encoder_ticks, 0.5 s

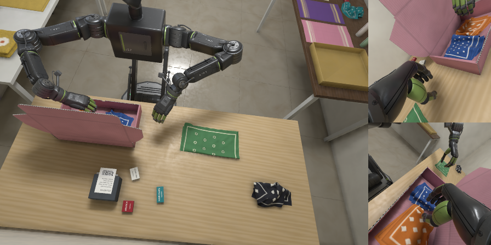R joints 99 57 -96 94 131 -69 -64, 452 -197 131, 0 8 -100, -8 99 8, 34, tips 15 22 125, 21 71 125, 4 72 126, -13 72 122, -28 74 109. L joints 123 62 -124 127 73 -40 38, 446 168 131, 11 -7 -99, -81 57 -13, 34, tips 15 -22 125, 21 -72 126, 4 -71 126, -12 -72 122, -28 -74 109. Torso joints 329. Base. Camera 926 240 1082, -43 6 -90, -8 99 10
3170,2696,955,3121,3539,1259,1320,34,15,22,125,21,71,125,4,72,126,-13,72,122,-28,74,109,3450,2757,642,3490,2880,1598,2486,34,15,-22,125,21,-72,126,4,-71,126,-12,-72,122,-28,-74,109,329,0,0,2048

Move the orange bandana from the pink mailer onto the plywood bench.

3170,2694,955,3121,3538,1259,1322,34,15,22,125,21,72,126,4,72,126,-12,71,122,-28,74,109,3450,2759,641,3489,2882,1599,2482,35,14,-22,124,21,-72,125,4,-71,126,-12,-72,121,-27,-74,109,329,-1,-80,2049
